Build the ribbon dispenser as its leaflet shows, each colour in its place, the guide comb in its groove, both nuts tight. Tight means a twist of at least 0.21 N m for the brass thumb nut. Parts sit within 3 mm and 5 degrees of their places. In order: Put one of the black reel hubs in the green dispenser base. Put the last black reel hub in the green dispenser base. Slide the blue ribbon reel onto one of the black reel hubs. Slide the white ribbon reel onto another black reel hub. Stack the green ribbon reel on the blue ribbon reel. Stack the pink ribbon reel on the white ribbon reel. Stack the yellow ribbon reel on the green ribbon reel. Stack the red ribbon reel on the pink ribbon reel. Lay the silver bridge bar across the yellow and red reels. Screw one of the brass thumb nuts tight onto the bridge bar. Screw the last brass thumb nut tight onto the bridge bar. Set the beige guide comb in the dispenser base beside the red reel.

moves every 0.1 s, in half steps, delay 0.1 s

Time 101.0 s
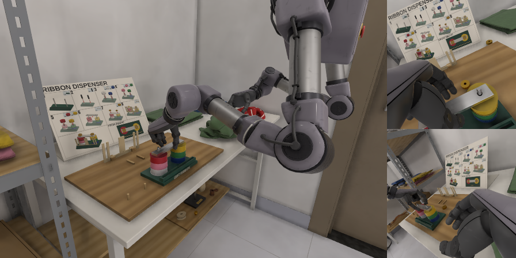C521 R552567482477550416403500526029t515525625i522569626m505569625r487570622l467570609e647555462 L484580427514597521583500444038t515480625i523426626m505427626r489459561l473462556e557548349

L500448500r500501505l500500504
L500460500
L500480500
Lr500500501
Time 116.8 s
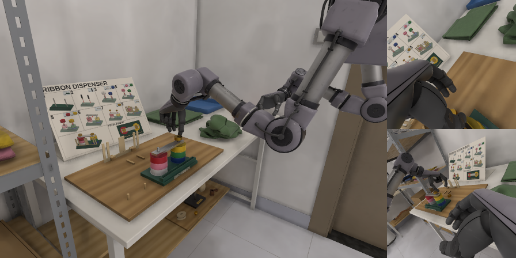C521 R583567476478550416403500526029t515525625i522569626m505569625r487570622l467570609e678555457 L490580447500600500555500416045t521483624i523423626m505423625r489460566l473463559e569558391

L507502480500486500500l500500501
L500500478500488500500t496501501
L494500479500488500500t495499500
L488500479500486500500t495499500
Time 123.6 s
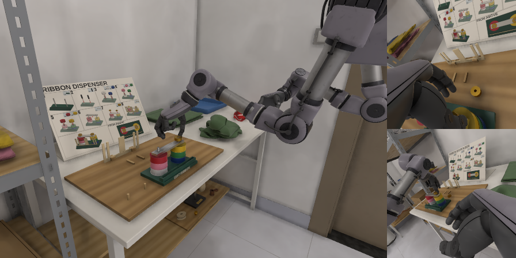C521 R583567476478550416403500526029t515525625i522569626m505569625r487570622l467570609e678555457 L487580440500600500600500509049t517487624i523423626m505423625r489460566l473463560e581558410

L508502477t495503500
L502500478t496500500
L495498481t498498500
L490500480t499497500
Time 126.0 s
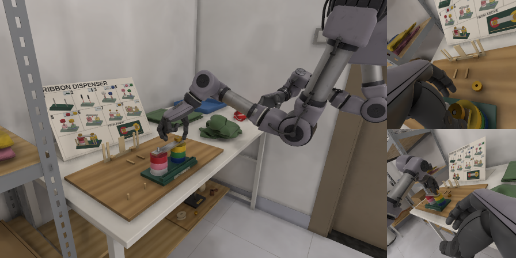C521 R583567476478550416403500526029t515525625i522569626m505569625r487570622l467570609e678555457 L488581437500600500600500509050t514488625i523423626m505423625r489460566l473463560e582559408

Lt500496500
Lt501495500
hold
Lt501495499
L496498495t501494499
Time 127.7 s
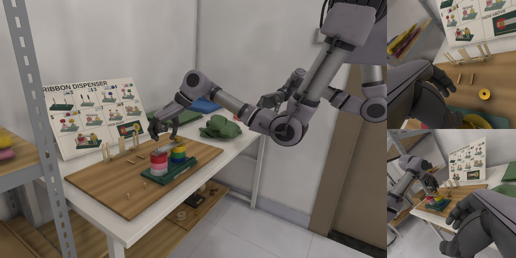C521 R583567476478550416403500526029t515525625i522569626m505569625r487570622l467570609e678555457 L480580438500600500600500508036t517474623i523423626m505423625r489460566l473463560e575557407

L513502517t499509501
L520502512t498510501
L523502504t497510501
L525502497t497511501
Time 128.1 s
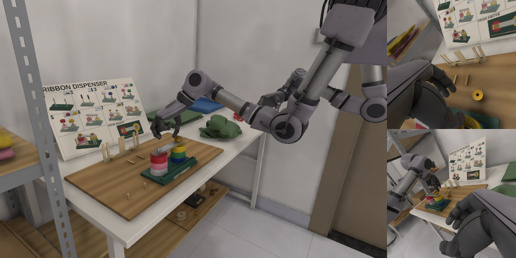C521 R583567476478550416403500526029t515525625i522569626m505569625r487570622l467570609e678555457 L483580441500600500600500509039t518477624i523423626m505423625r489460566l473463560e578557410

L524502491t495511501
L520502484t495510500
L513502478t495507499
L507502480t495503499
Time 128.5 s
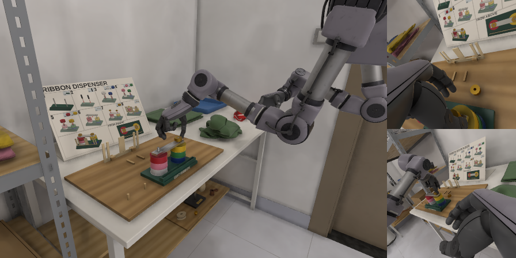C521 R583567476478550416403500526029t515525625i522569626m505569625r487570622l467570609e678555457 L487581439500600500600500509052t514490625i523423626m505423625r489460566l473463560e582558408

L503500490t499497500
Lt501494500
Lt502494500
Lt503494500
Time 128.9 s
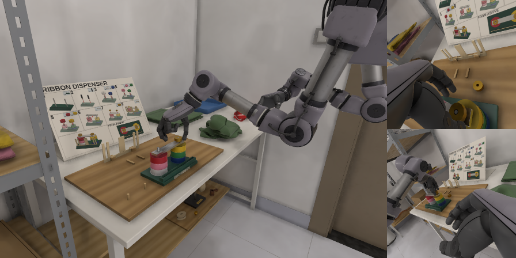C521 R583567476478550416403500526029t515525625i522569626m505569625r487570622l467570609e678555457 L488581438500600500600500509050t513488624i523423626m505423625r489460566l473463560e582559407

L498500494t503494500
L495498487t502493500
L489498483t502493500
L483500483t500491500
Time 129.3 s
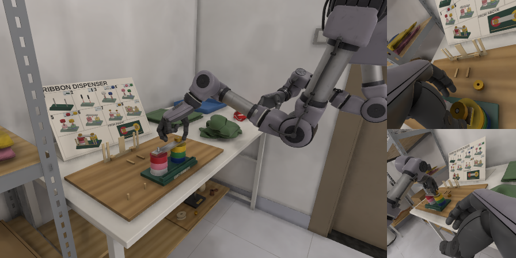C521 R584567476478550416403500526029t515525625i522569626m505569625r487570622l467570609e678555457 L488581436500600500600500509051t516489625i523423626m505423625r489460566l473463560e581559405

L478500487
L476498492t500488499
L475498501t502487499
L474498510t504487499
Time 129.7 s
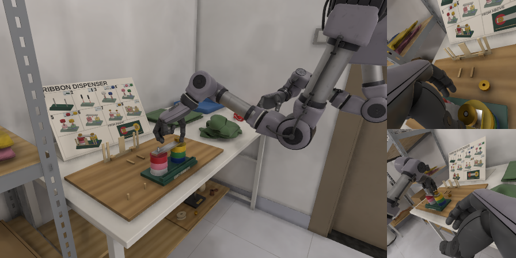C521 R584567476478550416403500526029t515525625i522569626m505569625r487570622l467570609e678555457 L484581433500600500600500508048t511486624i523423626m505423625r489460566l473463560e577559402

L479498519t506489499
L486500525t507492499
L496502527t507498500
L503502525t503503501
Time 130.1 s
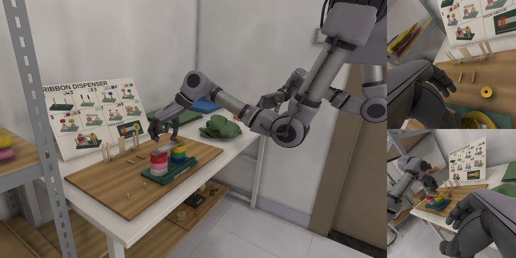C521 R583567476478550416403500526029t515525625i522569626m505569625r487570622l467570609e678555457 L480581437500600500600500508036t516474623i523423626m505423625r489460566l473463560e575558406

L502502523t501506501
L498500529t499507501
L505498530t498506501
L522500524t497505500
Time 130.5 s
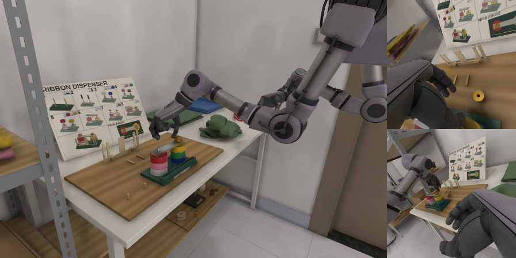C521 R583567476478550416403500526029t515525625i522569626m505569625r487570622l467570609e678555457 L480581442500600500600500509042t518480624i523423626m505423625r489460566l473463560e575556411

L540502510
L547502493
L541500478t500495500i500504500m500503500
L529498465i500505500m500504500
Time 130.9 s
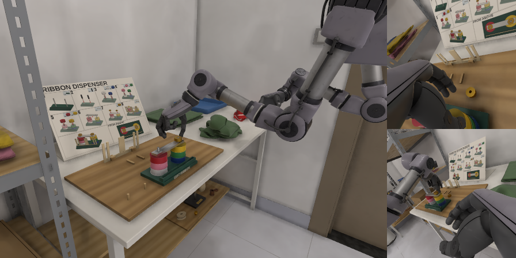C521 R583567476478550416403500526029t515525625i522569626m505569625r487570622l467570609e678555457 L488581443500600500600500509046t515484624i523423626m505423625r489460566l473463560e584558412

L518498468t500495500m500504500
Lt500497500m500501500l500500499
L501500497t499500500
Lt500499500i500502500m500501500
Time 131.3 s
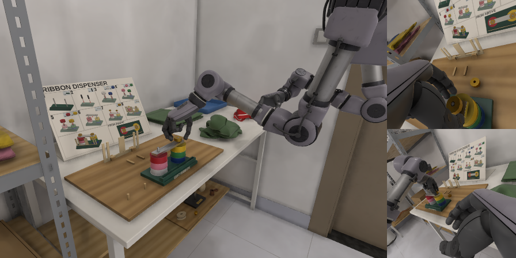C521 R583567476478550416403500526029t515525625i522569626m505569625r487570622l467570609e678555457 L492581438500600500600500509036t515478624i523428626m505427625r489460566l473463559e586559409

Lt499500500i500501500
Lt501500500l500500501
Lt500501500i500499500
L499500498t500501500
Lt500498500i500503500m500501501
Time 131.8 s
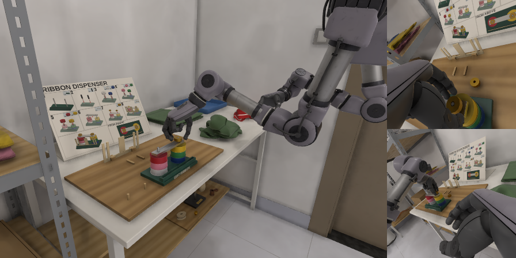C521 R583567476478550416403500526029t515525625i522569626m505569625r487570622l467570609e678555457 L492581438500600500600500509035t515478624i523428626m505428625r489460566l473463560e586559409

L499500498t500495500i499506500m500504501
Lm500505500
Lt500495500i499506500m500506500
Lt500496500i500502500m500506500
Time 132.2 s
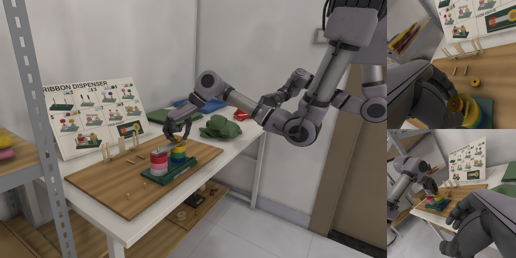C521 R583567476478550416403500526029t515525625i522569626m505569625r487570622l467570609e678555457 L492581438500600500600500509027t515474624i522433626m505432625r489460566l473463560e586559409

Lt500496500m500505500
Lt500492498i499506498m500504498l500500499
Lt502478493i499514496m500510495r500499498l500500498
L500502500500506500500t503471488i499517494m500514493r500500497l500500497
L500500500500536500500t503472489r500500497
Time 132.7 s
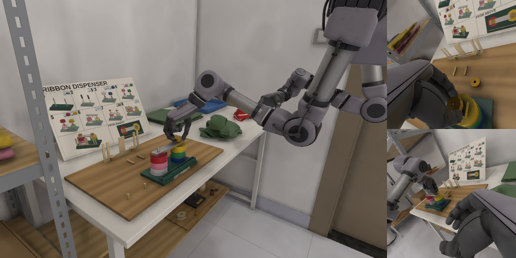C521 R583567476478550416403500526029t515525625i522569626m505569625r487570622l467570609e678555457 L491581438500600500600500507021t515471624i522436625m505435625r489460564l473463558e586559408

L499500498500570500500t503471489i499517495m500515494r500500497l500500497
L499500498500586500500t503470488i499517494r500500497
L499500498500590500500t503466485i498519493m500517492r500500497l500500498
L500500500502590499500t503462483i498521492m500518492r500500497l500500498
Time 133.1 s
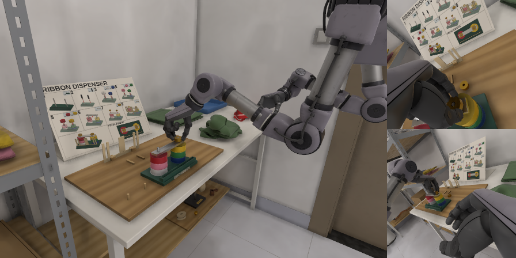C521 R583567476478550416403500526029t515525625i522569626m505569625r487570622l467570609e678555457 L492581438500600499588500452020t517471624i522437625m505436625r489460560l473463555e581560393

L500500500502584499500t502461481i498522491m500518491r500499497l500499498
L500498500502556499500l500499498
Lr500499498l500499498
L498500501
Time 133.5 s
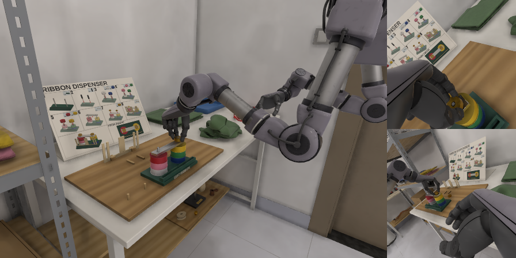C521 R583567476478550416403500526029t515525625i522569626m505569625r487570622l467570609e678555457 L492581438500600500562500422019t518471624i522436625m505437625r488459557l473462553e572558381

L498500501500502500500
Lt500461481r500499499l500499499
hold
L498500501500508500500
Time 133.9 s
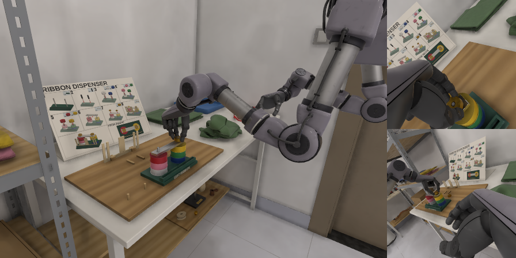C521 R583567476478550416403500526029t515525625i522569626m505569625r487570622l467570609e678555457 L492581438500600500562500422019t518471624i522436625m505437625r488458556l472461551e572558381

L498500501500546500500
L498500501500580500500
L497498499502564499500t499461481r500499500l500499500
L498498501502528499500
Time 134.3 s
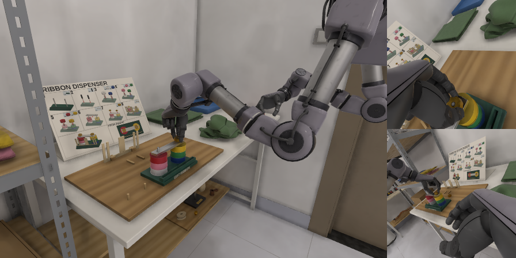C521 R583567476478550416403500526029t515525625i522569626m505569625r487570622l467570609e678555457 L492581438500600500528500404019t520471624i522436625m505437624r488457556l472460551e563555374

hold
Lt496461481m500517492
Lt496470487i499517494m500513494
Lt498489497i500506498m500505498
Lt500501500i500499500m500499500
hold
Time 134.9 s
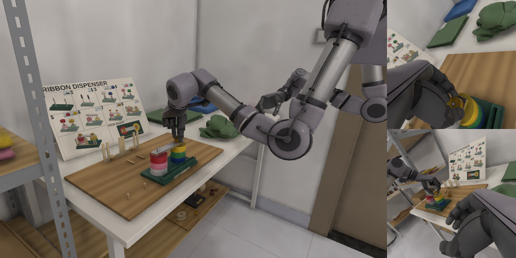C521 R583567476478550416403500526029t515525625i522569626m505569625r487570622l467570609e678555457 L492581438500600500526500404020t520471624i522436625m505437625r488457556l472460551e562554374

Lt499500500i500499500m500499500
Lt499500500m500499500
Lt499502500i500497500m500497500
Lt497506500i501494500m500493500r500501503l500501502
Lt495509499i501492500m500490500r500503506l500501504
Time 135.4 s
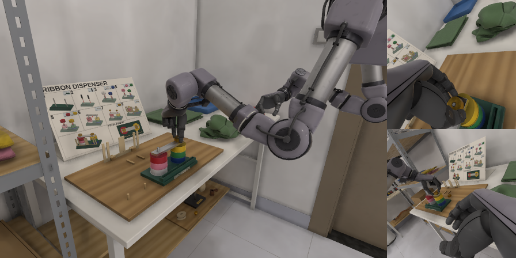C521 R583567476478550416403500526029t515525625i522569626m505569625r487570622l467570609e678555457 L491581438500600500525500403028t520476624i522432626m505433625r488457556l472460551e562554374

Lt496507500m500493501r500503507l500501504
Lt497503500m500497500r500502506l500501505
Lt499500500r500500504l500501504
L500496500r500500503l500501504
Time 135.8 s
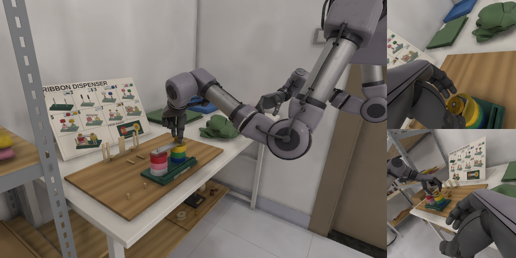C521 R583567476478550416403500526029t515525625i522569626m505569625r487570622l467570609e678555457 L491581438500600500525500403041t515482624i523426626m505426625r489460564l473462557e562554374

L500480500t500499500
L496462501500498500500t500501500i500498500m500498500
L476468505500486500500
L457488510499472498500
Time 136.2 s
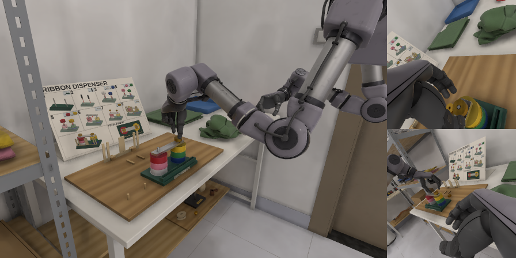C521 R583567476478550416403500526029t515525625i522569626m505569625r487570622l467570609e678555457 L489575438500600500529500404042t515482624i523425626m505425625r489460566l473462560e559553374

L446506516499466498500
L444512517500464500500
L444516515499464503500
L443518513499464503500
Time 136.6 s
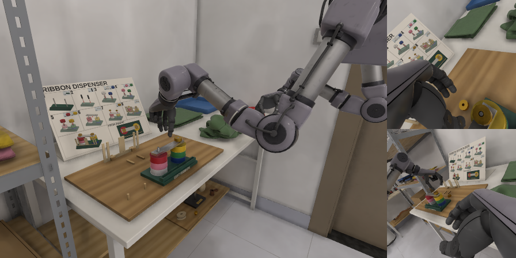C521 R583567476478550416403500526029t515525625i522569626m505569625r487570622l467570609e678555457 L478577441501600500553500415043t515482624i523424626m505424625r489460566l473462560e556553384

L446528514499466503500
L451538512501470502500
L469544510500478500500
L486542503
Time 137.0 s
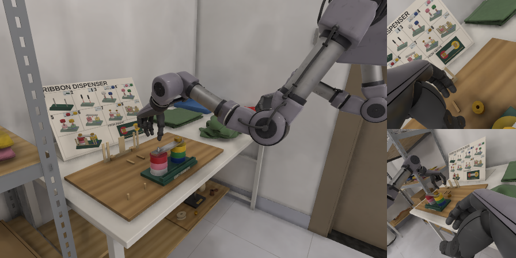C521 R583567476478550416403500526029t515525625i522569626m505569625r487570622l467570609e678555457 L468584444501600500569500428043t515482624i523424626m505424625r489460566l473462560e555552392

L496526501499496503500
hold
L500502500
hold
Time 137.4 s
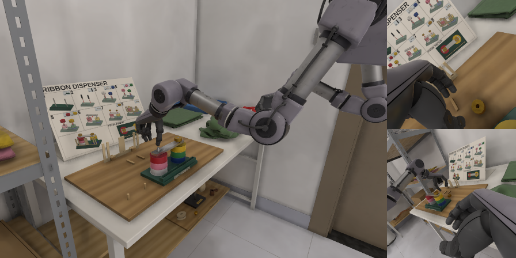C521 R583567476478550416403500526029t515525625i522569626m505569625r487570622l467570609e678555457 L467588444500600500571500429043t515482624i523424626m505424625r489460566l473462560e556553393

L501504502
L507522508
L515542516
L521558520500502500500
L521564520t500498500i500502500m500501500
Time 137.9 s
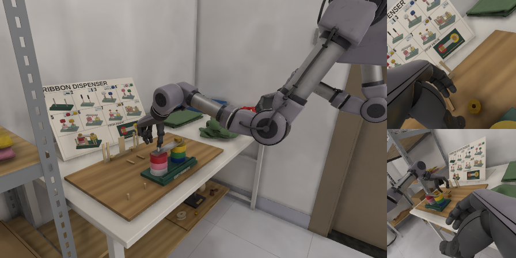C521 R583567476478550416403500526029t515525625i522569626m505569625r487570622l467570609e678555457 L469594446500600500571500429043t515482624i523424626m505424625r489460566l473462560e559554396

L513556512t500495500i499505500m500504500
L504542505i499505500
L501524502t500496500i499506500m500504500
Lt500497500i499506499m500504500
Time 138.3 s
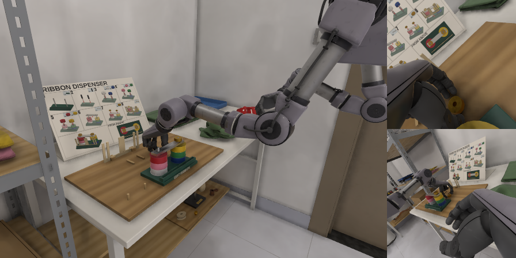C521 R583567476478550416403500526029t515525625i522569626m505569625r487570622l467570609e678555457 L471604449500600500570500429034t515478624i523430625m505428625r489460566l473462560e561555398

Lt500497500i499505500m500504500
Lt500497500i499506500m500504500
Lt500497500m500504500
L502500499t500496500i499506499m500504500
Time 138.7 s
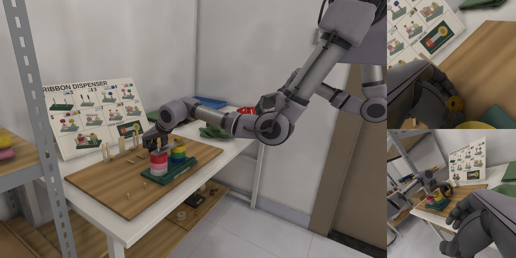C521 R583567476478550416403500526029t515525625i522569626m505569625r487570622l467570609e678555457 L471604449500600500570500429027t515475624i522434626m505433625r489460566l473462560e561555398

L501498497t500501500i499507499m500504500
L501498497i500502499m500504500
L500494500m500504500
L500476500m500504500
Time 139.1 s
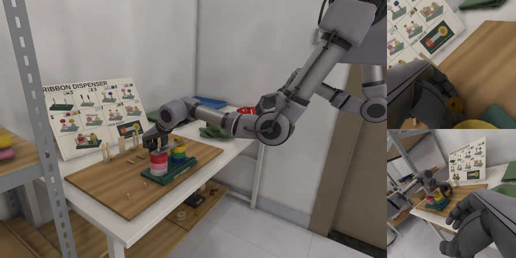C521 R583567476478550416403500526029t515525625i522569626m505569625r487570622l467570609e678555457 L472604448500600500570500429025t515477625i522437625m505437625r489460566l473462560e561555398

L500456496500496500500t500496500i500501500m500501500
L502436478500486500500t500489498i500504499m500503498r500500498l500500498
L506424459500476500500t501483496i499507498m500506497r500500497
L507418446500468500500t501482495i499509497m500508496l500500497
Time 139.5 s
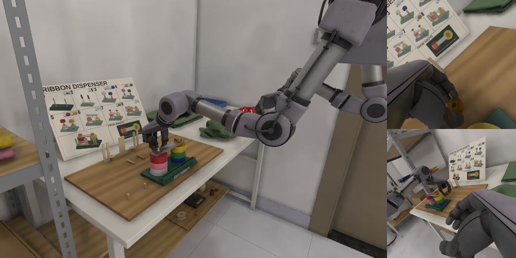C521 R583567476478550416403500526029t515525625i522569626m505569625r487570622l467570609e678555457 L472591444500600500577500436022t515475624i522437625m505438625r489460564l473462558e562556394

L506418444500464500500m500509496r500500497
L506418444500464500500i499509498r500500497l500500498
L506418444500464500500l500500498
L508420441499464498500r500500497l500500498
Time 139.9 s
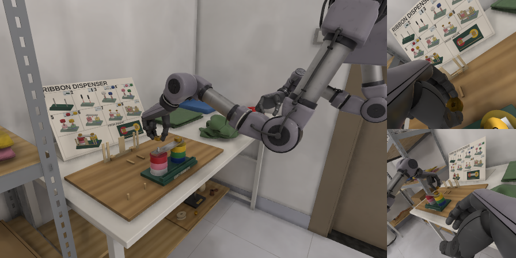C521 R583567476478550416403500526029t515525625i522569626m505569625r487570622l467570609e678555457 L474576434499600501589501455022t515474624i522438625m505438625r489460561l473462556e563556386

L508428441499464498500
L506448442499464498500r500499497l500499498
L506474444500464500500
L505522457500474500500
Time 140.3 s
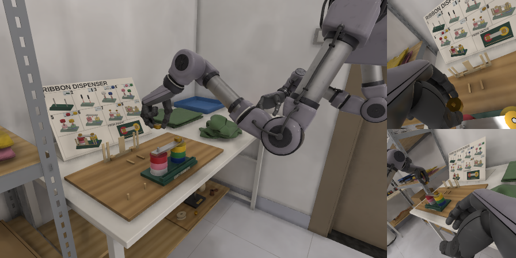C521 R583567476478550416403500526029t515525625i522569626m505569625r487570622l467570609e678555457 L475563422500600501598501480021t515474624i522438625m505438625r488459558l473462554e561554378

L504562473499484498500t502486497i499507498m500508497r500499499l500499498
L503570486497492499500t501489498i500506498m500507498
L500552496t501488497r500499499
L500528500t501485497i499507498m500507497r500499499l500499499
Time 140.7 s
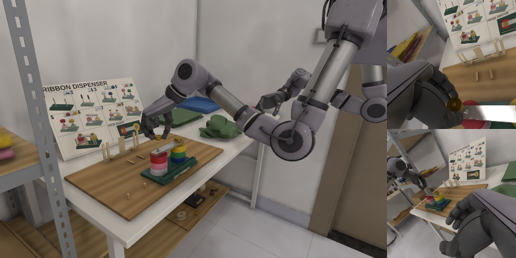C521 R583567476478550416403500526029t515525625i522569626m505569625r487570622l467570609e678555457 L476574416500600500600500491022t515475624i522438625m505438625r488458557l472460551e566556376

Lt501487497i500506498m500506497
hold
hold
L497502499506500504500
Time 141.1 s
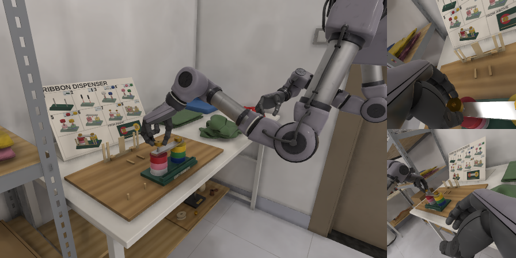C521 R583567476478550416403500526029t515525625i522569626m505569625r487570622l467570609e678555457 L476576416500600500600500491022t515475624i522438625m505438625r488457556l472460551e567556376

L497504499513500506500
L499504498515500505500
L500502500513500506500
L498504501
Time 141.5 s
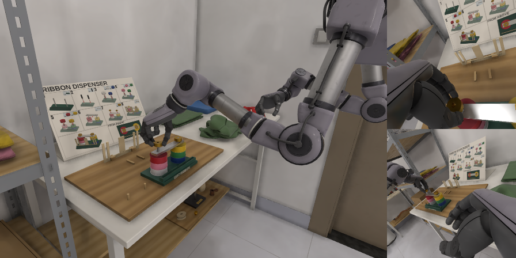C521 R583567476478550416403500526029t515525625i522569626m505569625r487570622l467570609e678555457 L476577416496600508599505491022t515475624i522438625m505438625r488457556l472460551e569556370

L500508500
L500512500
L500512500
Lt501486497
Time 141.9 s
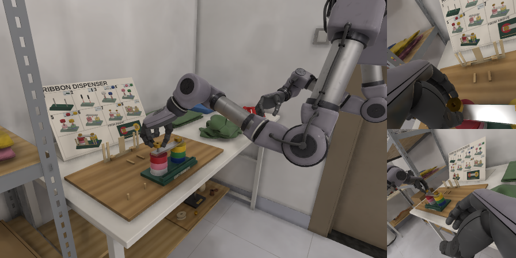C521 R583567476478550416403500526029t515525625i522569626m505569625r487570622l467570609e678555457 L475578416495599510599506491022t515475624i522438625m505439625r488457556l472460551e570556369

Lt502484496m500507497
Lt502483495i499507498
Lt502482495m500508497
hold
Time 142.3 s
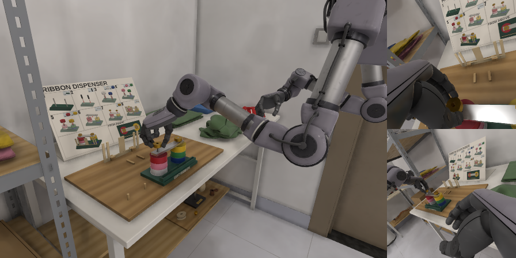C521 R583567476478550416403500526029t515525625i522569626m505569625r487570622l467570609e678555457 L475578416495599510599506491021t515475624i522438625m505439625r488457556l472460551e570556369

L502498499i499508498
L502490499
L500490500
Lt501488498i500506498m500506498
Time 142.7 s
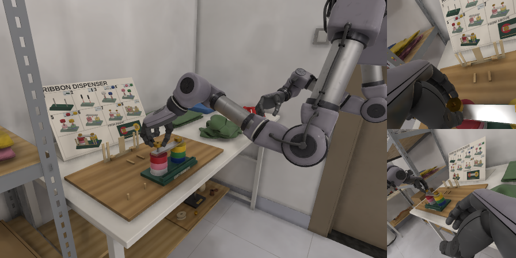C521 R583567476478550416403500526029t515525625i522569626m505569625r487570622l467570609e678555457 L476577416495599510599506491021t515475624i522438625m505438625r488457556l472460551e569556369

hold
hold
L503500501503500503500
L504502500506500504500
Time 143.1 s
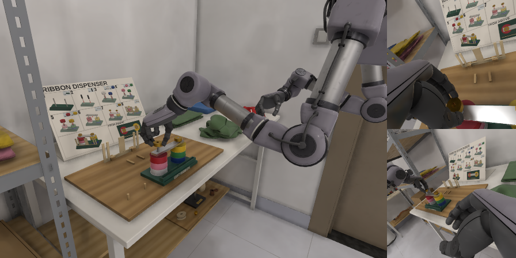C521 R583567476478550416403500526029t515525625i522569626m505569625r487570622l467570609e678555457 L476577417494599511599507491022t515475625i522438625m505438625r488457556l472460551e569556368

L504504499505500502500
L500506500
L498510501
L500512500
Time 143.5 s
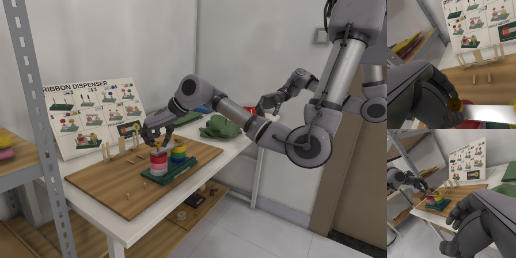C521 R583567476478550416403500526029t515525625i522569626m505569625r487570622l467570609e678555457 L476578417493599513599508491022t515475625i522438625m505439625r488457556l472460551e571556367

hold
hold
hold
L500504500
L500508500t501489498i500504499m500505498
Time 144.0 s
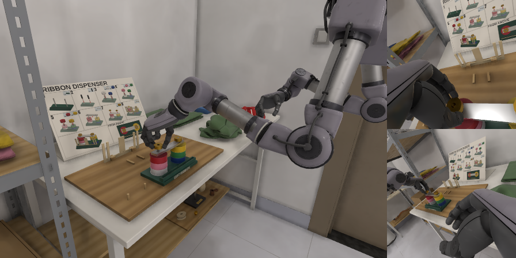C521 R583567476478550416403500526029t515525625i522569626m505569625r487570622l467570609e678555457 L476579417493599513599508491022t515475625i522438625m505438625r488457556l472460551e571556367

L501508502495500498500t501490498
L499502503492500495500
L499502503489498494500t501491498m500505498
L497502503486498492500t501490498
